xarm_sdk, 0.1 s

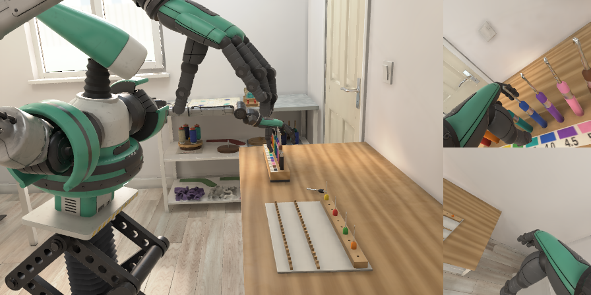R 480 -391 434, 0 0 -100, 100 0 0, 96, tips 15 -12 123, 21 106 124, 4 106 125, -13 107 122, -28 104 102. L 459 638 83, 30 12 -95, -88 -35 -32, 79, tips 15 1 124, 24 -94 125, 6 -94 125, -10 -40 66, -21 -39 60. Base. Camera 603 -880 522, -24 93 -28, 97 24 -5
right.set_servo_cartesian([479.8, -390.6, 433.5, 179.9, -0.2, 90.1])
right.set_gripper_position(850)
right.move_thumb(14.9, -12.0, 123.1)
right.move_index(21.1, 105.6, 124.2)
right.move_middle(3.9, 106.3, 125.3)
right.move_ring(-12.5, 106.7, 121.6)
right.move_little(-28.2, 104.4, 102.2)
left.set_servo_cartesian([459.2, 637.7, 83.1, -161.4, 0.2, -68.1])
left.set_gripper_position(702)
left.move_thumb(14.8, 0.5, 124.2)
left.move_index(23.6, -93.6, 125.4)
left.move_middle(6.2, -93.9, 125.3)
left.move_ring(-10.1, -40.3, 65.8)
left.move_little(-21.2, -38.7, 59.8)
base.move(0.0, 0.0, 0.0)

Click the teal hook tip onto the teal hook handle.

right.set_servo_cartesian([482.0, -387.4, 434.4, 180.0, 0.0, 90.1])
left.set_servo_cartesian([457.1, 642.2, 66.8, -161.9, 0.1, -68.1])
left.move_thumb(14.9, 0.4, 124.2)
left.move_index(23.6, -94.1, 125.4)
left.move_middle(6.1, -94.3, 125.1)
left.move_ring(-10.1, -40.4, 65.8)
left.move_little(-20.9, -38.6, 59.9)
base.move(0.1, -0.1, 0.0)
